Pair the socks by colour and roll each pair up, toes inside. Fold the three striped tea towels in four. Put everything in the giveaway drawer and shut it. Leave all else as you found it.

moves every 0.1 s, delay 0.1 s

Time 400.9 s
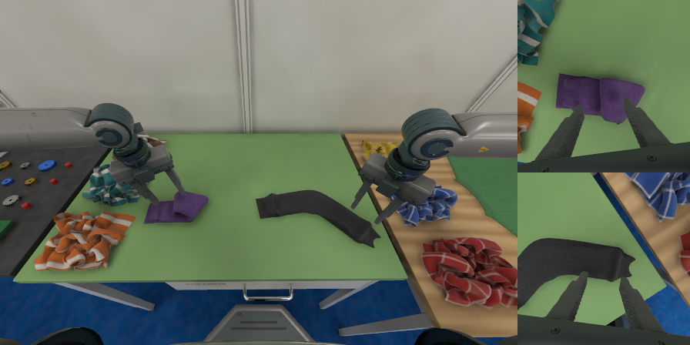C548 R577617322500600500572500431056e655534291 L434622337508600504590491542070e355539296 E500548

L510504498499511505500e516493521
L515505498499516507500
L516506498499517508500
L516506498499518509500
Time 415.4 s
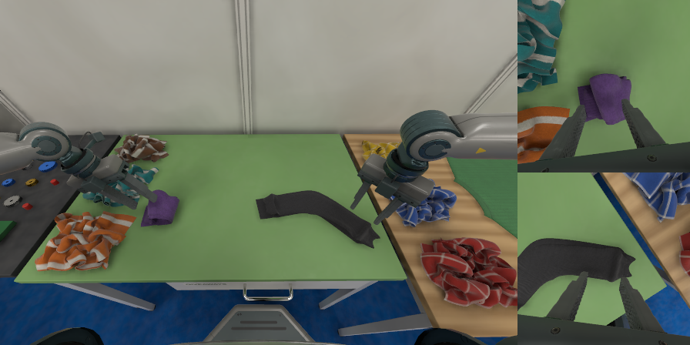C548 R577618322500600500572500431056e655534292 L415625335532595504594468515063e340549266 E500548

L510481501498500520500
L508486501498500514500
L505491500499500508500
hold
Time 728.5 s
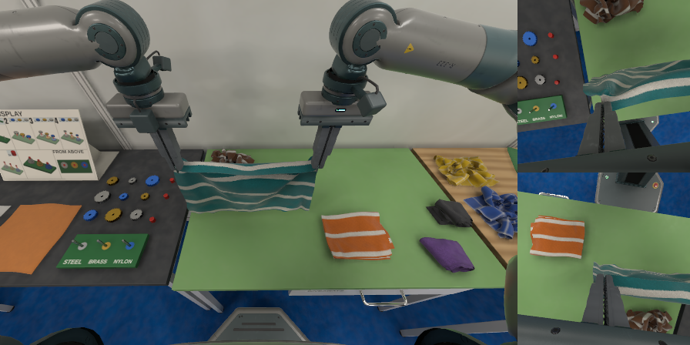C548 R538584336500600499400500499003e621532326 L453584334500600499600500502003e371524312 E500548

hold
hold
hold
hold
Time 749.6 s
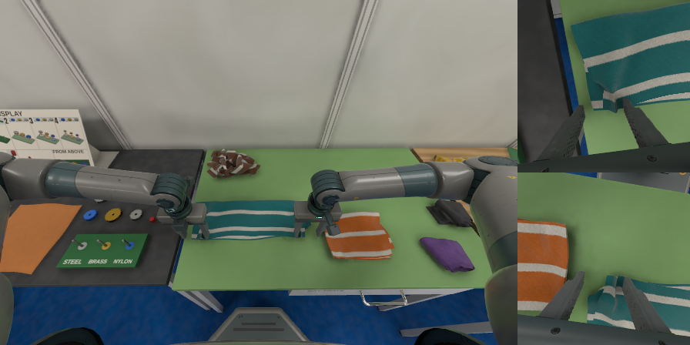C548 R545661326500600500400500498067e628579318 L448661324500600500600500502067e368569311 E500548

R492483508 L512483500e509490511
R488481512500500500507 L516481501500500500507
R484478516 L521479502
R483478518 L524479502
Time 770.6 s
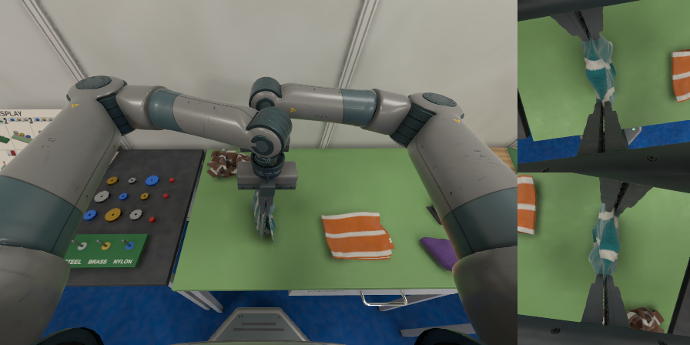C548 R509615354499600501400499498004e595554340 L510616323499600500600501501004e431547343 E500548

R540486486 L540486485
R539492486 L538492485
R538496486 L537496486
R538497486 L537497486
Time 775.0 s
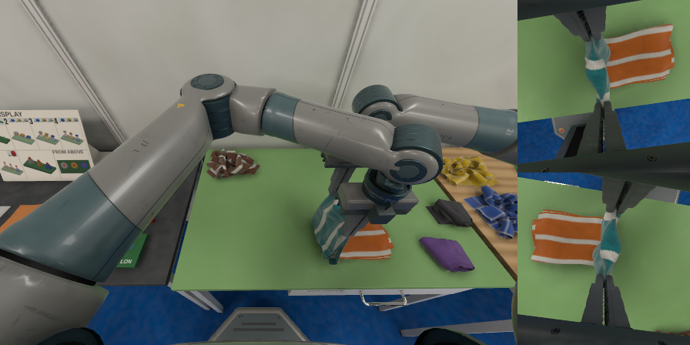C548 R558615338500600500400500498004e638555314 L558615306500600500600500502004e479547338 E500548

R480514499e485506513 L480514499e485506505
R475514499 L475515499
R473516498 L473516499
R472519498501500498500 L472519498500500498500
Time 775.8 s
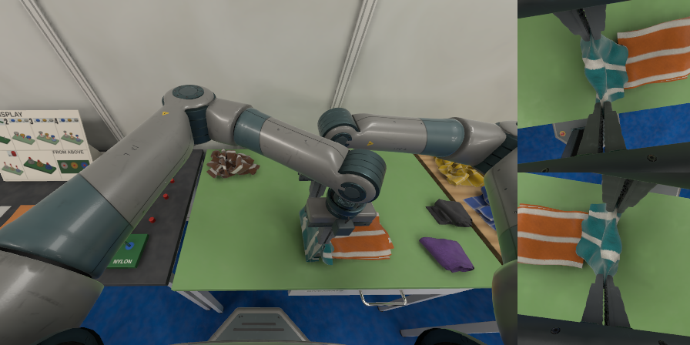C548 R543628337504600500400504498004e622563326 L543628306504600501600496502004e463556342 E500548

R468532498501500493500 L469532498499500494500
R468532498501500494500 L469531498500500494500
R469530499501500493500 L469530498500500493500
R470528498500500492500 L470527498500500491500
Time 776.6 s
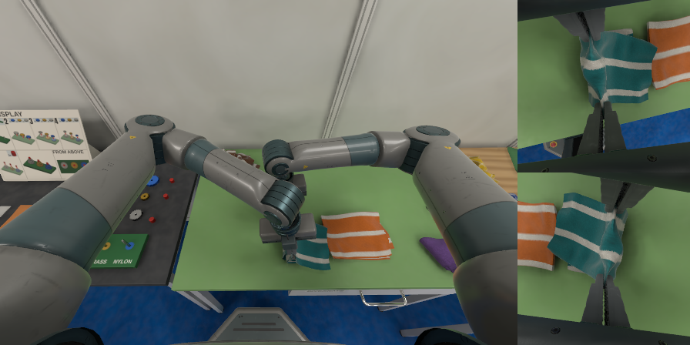C548 R525646337520598500402520498004e596573337 L526646306521598500598479502004e437571342 E500548

R474519499500500487500e438493514 L474520498500500486500
R476518498500500487500e438495510 L476519498501500486500
R479517499501500487500e440496507 L478517498501500487500
R481516499501500488500e443496504 L480516498501500488500
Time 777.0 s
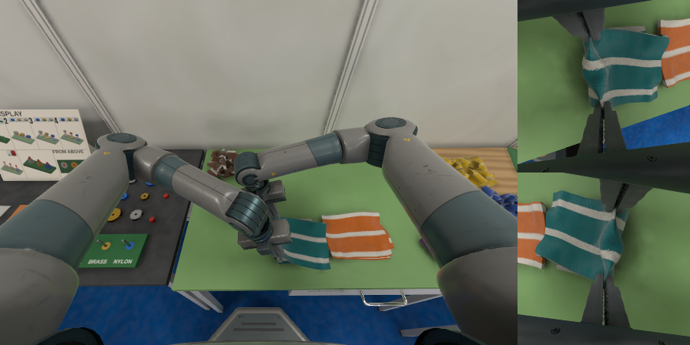C548 R517654336537593500407537498004e571570343 L517654305537593501593463502004e412583334 E500548

R483515499501500489500e446494502 L482515499500500488500
R485514499501500489500e451497500 L484514499500500489500
R486513499500500490500e456502498 L486513499500500489500
R488512499500500490500e458505496 L488512499500500489500
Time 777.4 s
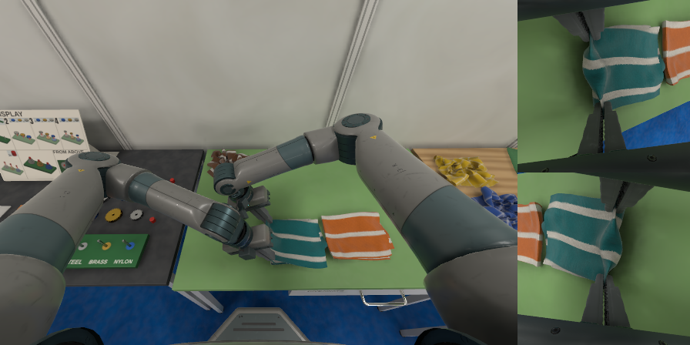C548 R511659337549587501413549499004e556570343 L512659305548587501587452502004e397589326 E500548

R490510499500500490500e462503495 L490510499500500490500
R493507499 L494506499501500493500
L497503498501500496500
hold
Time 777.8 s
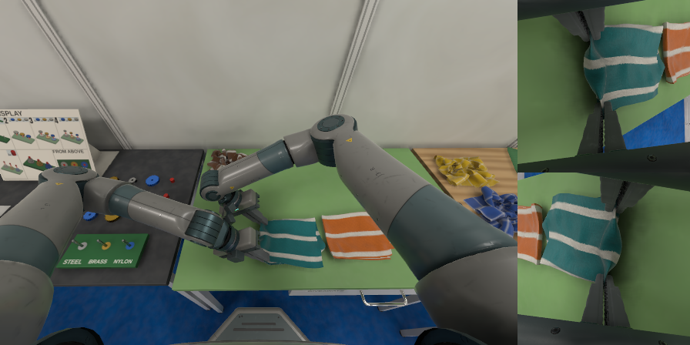C548 R508662336556583501418557499004e547570342 L509662305557582501582443502004e389591320 E500548

hold
hold
hold
hold
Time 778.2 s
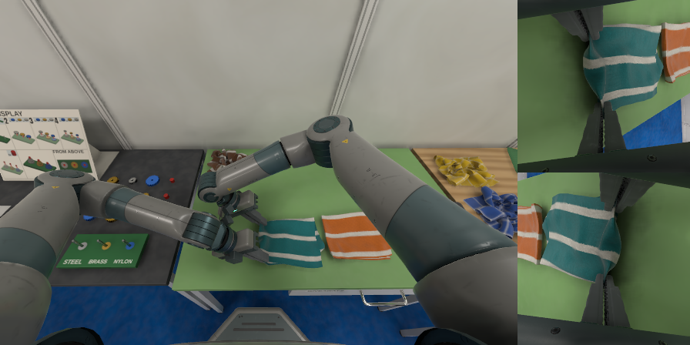C548 R508662337557582501418557499004e546570342 L508662305558582502582442501004e388592319 E500548

R501499499
R501499499500500499510 L501500499500500500510
R504498499500500499506 L503499500500500500506
R507497499500500500506 L507498500500500500506
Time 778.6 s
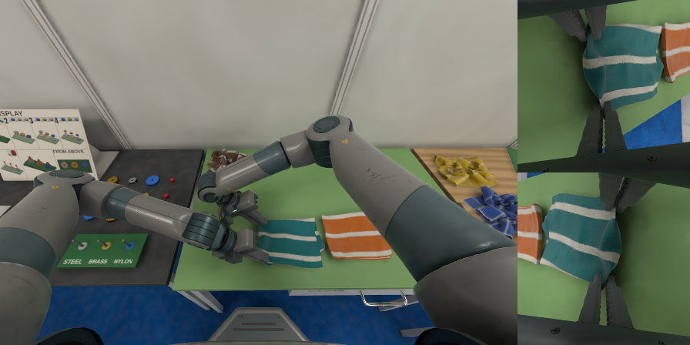C548 R508662336558582501418558499014e545570342 L508662305558582502582442502014e388592319 E500548

R509496500500500500500 L508497500
R509495500500500500510 L508496500499500501510
R506495500 L506496499
R504496500 L504496500
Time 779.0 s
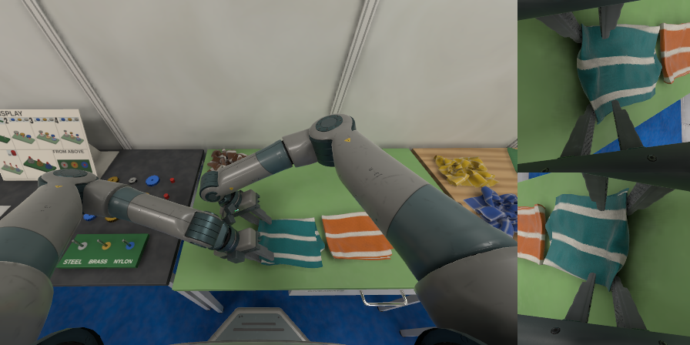C548 R510661337558582501418558498030e548569342 L510661306557582501582443502030e390592320 E500548

R499495499 L499496499
R494495499500500501500 L494496499500500501500e497489503
R486496498500500502500 L486496499500500502500e491486500
R479496499500500503504 L480497499500500503504
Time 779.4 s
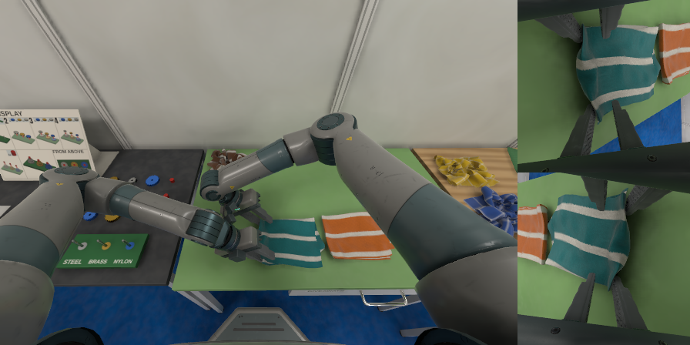C548 R509660337557582501418557498030e547569342 L510660305557582501582443502030e389590321 E500548

R476496499500500504500 L476497499500500504500
R477495499500500504500 L477496498500500504500
R481493499500500506500 L481493499500501506500
R486489499500500510504 L487489499500500510504
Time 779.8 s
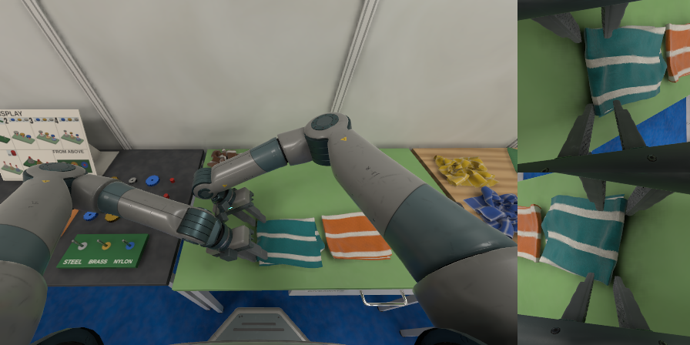C548 R502659337554584501416554498034e543568342 L502659305554584501584446502034e385585319 E500548

R490484499500500514500 L491483499500500514500
R493478499500500516500 L494478499500500516500
R494475499500500517500 L494475499500500517500e536462532
R494474499500500517504 L493475499500500517504e538461530
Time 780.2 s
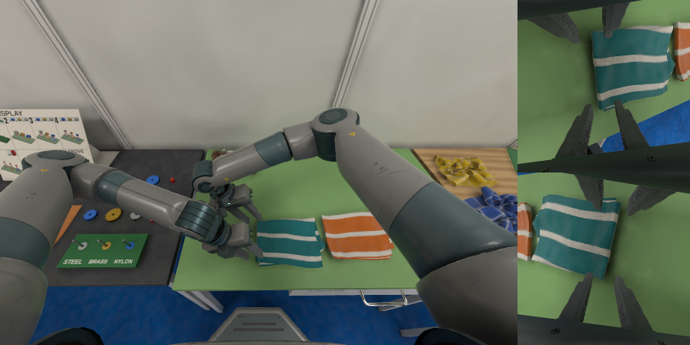C548 R498654336542591501409542498038e551564343 L499654305542591500591458502038e392577327 E500548

R495475500500500516500 L489477499500501516500
R498478501499499513500 L484481500500502514500
R501480503499498511500 L476484501500503512500
R503481506499497511504 L467486503501503511504
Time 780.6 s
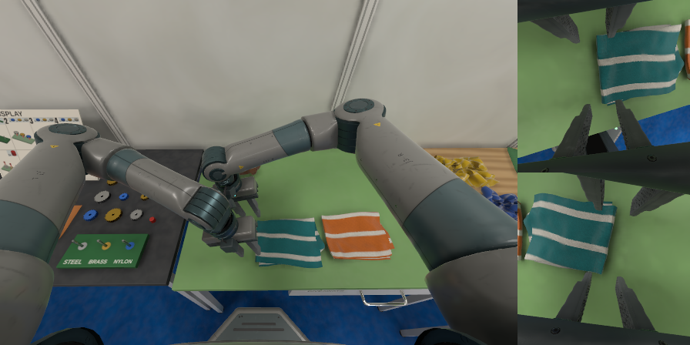C548 R496647337527596501404527498042e559561344 L496648305527596500596473501042e399568333 E500548

R506482509500497510500 L458488504501503511500
R509483512500497510500 L451488505500503511500
R512484514500497510500 L446489507500503511500e465470484
R513486516499497510504 L444490509500503511504e462470481
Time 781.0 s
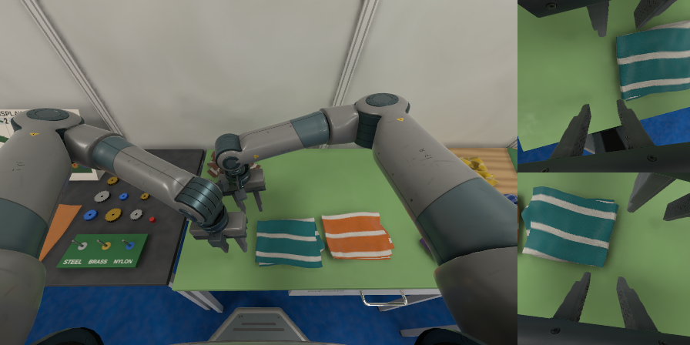C548 R498641340515599501401515494046e573557344 L481643307514599500599486498046e392557330 E500548

R515489517499497510500 L444492510500503511500
R515491517499497510500 L447492511501503511500
R518494517500496508500 L452493513501504509500
R520497517500494505500 L458494516501506506500
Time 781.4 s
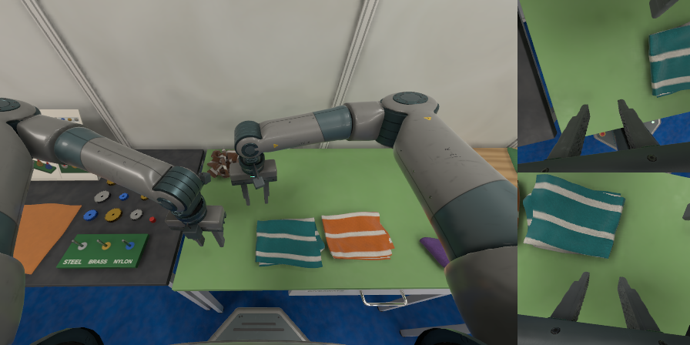C548 R503638346504600500401504491050e585557343 L464641310503600500600497494050e380550324 E500548

R523498517500492503500 L462494521500508503500
R526499518500491501500 L464495526500509501500
R529499519500491500500 L466495531500509501500
R533499520500490500500 L467495536500509501500
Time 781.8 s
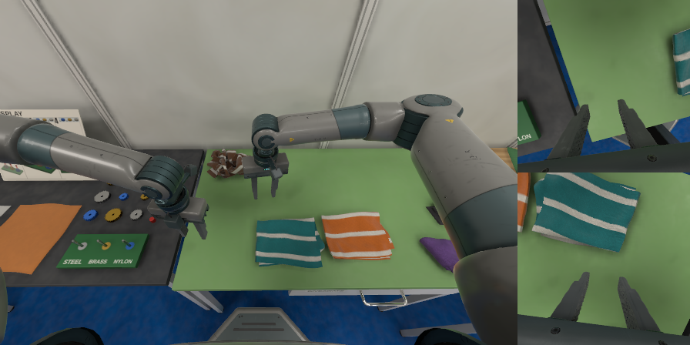C548 R510637352501600500402500482050e594557341 L451639317500600500599500486050e369546314 E500548

R536499521500490500500 L469495541500510501500e480488480
R539500522500490500500 L470496545500510501500
R541499524500491500500 L471497549501510501500
R542499524501491500500 L472498551501509501500
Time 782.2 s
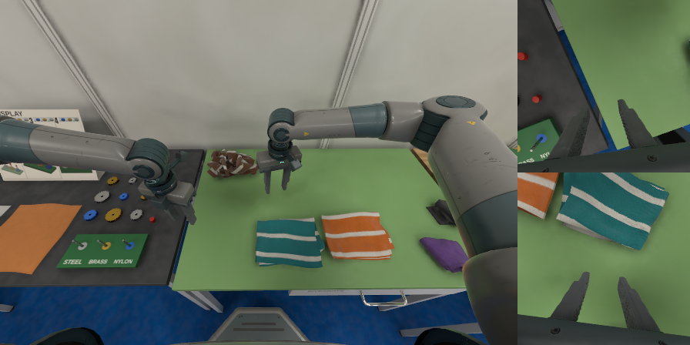C548 R521638359501600500404500472050e603556337 L441638331500600499597500475050e364543308 E500548

R535499520501493500500 L477498542501507500500
R523499512 L486498526
hold
hold
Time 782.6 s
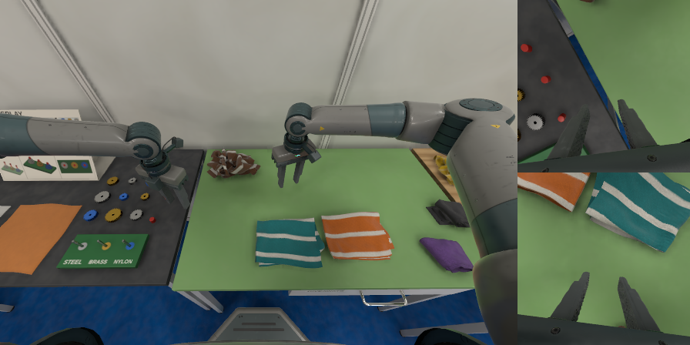C548 R531638365500600500406500465050e609556334 L434638343500600499595500468050e362543306 E500548

L500499500
hold
hold
hold
L504500515500504500500
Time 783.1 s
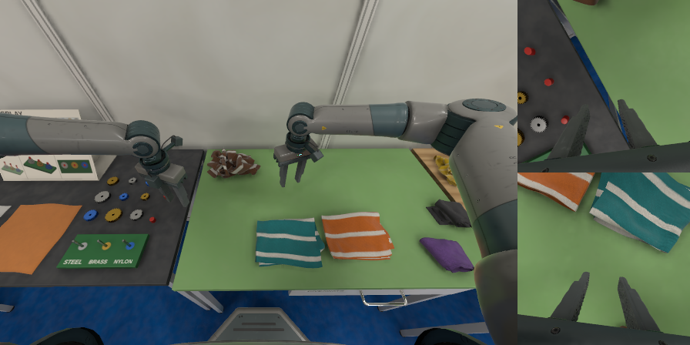C548 R531638365501600501407501465050e609556334 L434638343500600500595500468050e362543306 E500548

L507500530500507500500e517498518
Re499496501 L510502543500509500500e524499525
L512503546500509501497e528500528
L512505546500509501500e528503527
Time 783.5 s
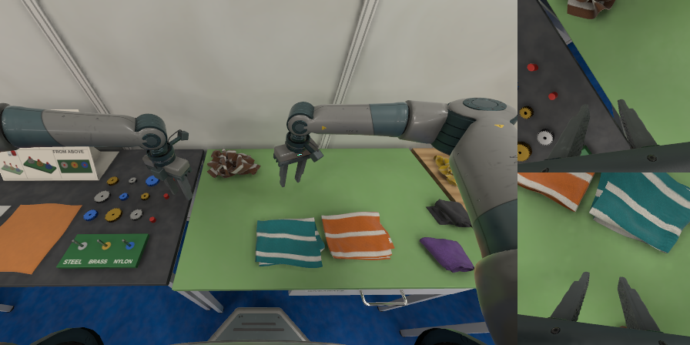C548 R531637365501600501406501465050e609555335 L436639355500600499592499460047e368542313 E500548

L512506544501509501500e527505525
L511507542501510500500e526508523
L511507541501510500500e526509522
L511508539501510500500e528509522
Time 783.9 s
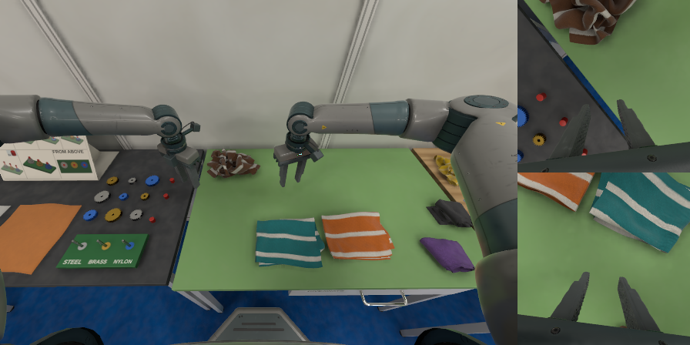C548 R531637365501600501407501465050e609554335 L439641367500600499588500452047e374544318 E500548

L512509537501509500500
L512512536501508500500
L512513536501507500497
L512515535501507500497
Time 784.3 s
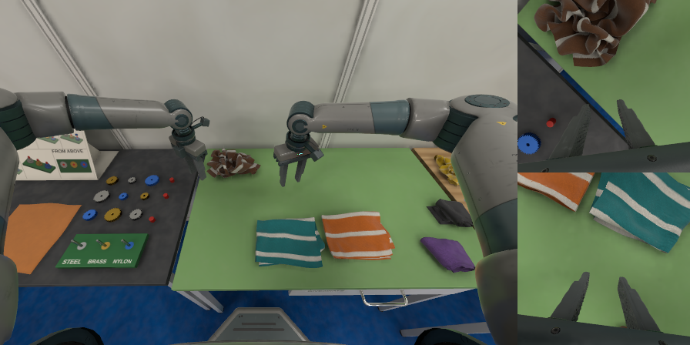C548 R531637365501600501406501465050e609554334 L443643379500600499583500444047e382546325 E500548

R500499499 L512517534501507500500
L512520532501507500500
L512521529501506500500
L510521523501506500500
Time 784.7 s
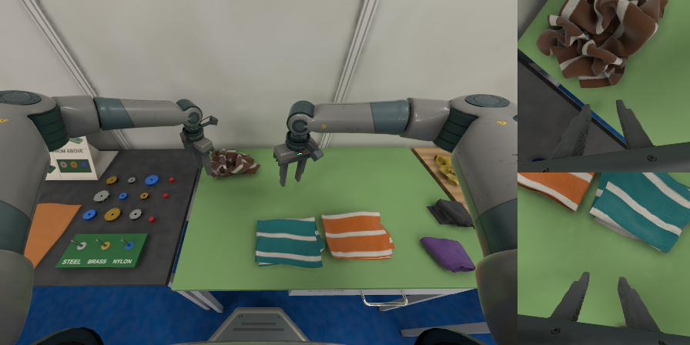C548 R531637365501600501406501465050e609554334 L446649390500600499578500437044e391551330 E500548

L508518518501506500500e523515510
L505516512e519511508
L503514508e515511506
L502514504
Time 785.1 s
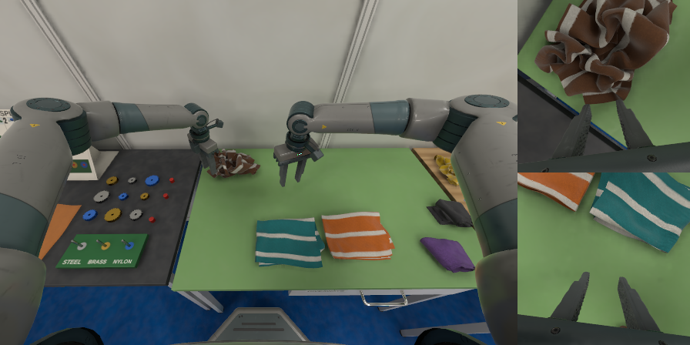C548 R531637365501600501406501465050e609554334 L449657397500600500574500433044e399557334 E500548

L501513502
L501512502
L501512501
L501511501
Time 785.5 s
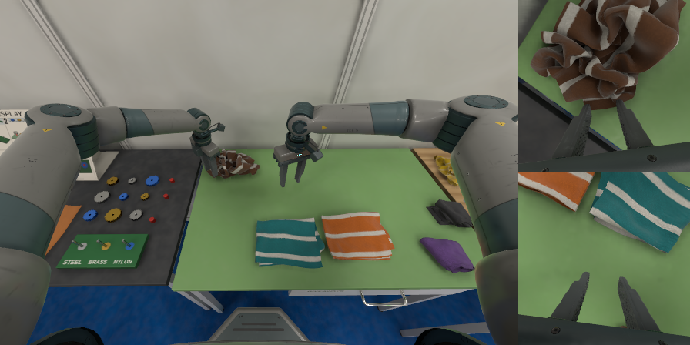C548 R531637365501600501406501465050e609554334 L449661398500600500574500433044e401560335 E500548

L500509500
hold
L500503499
hold
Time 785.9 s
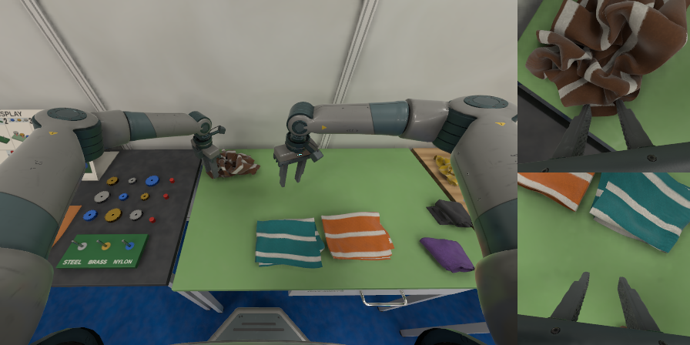C548 R531637365501600501406501465050e609554334 L449664398500600500574500433044e402562335 E500548

hold
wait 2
L497499498
L495499497
hold
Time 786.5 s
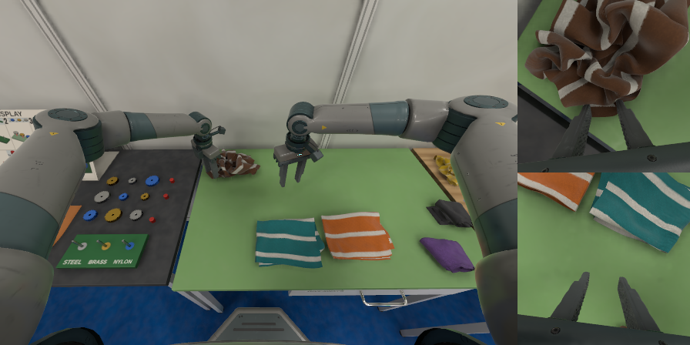C548 R531637365501600501406501465050e609554334 L448664398500600500574500433044e401562335 E500548

L497498498
hold
hold
hold
hold
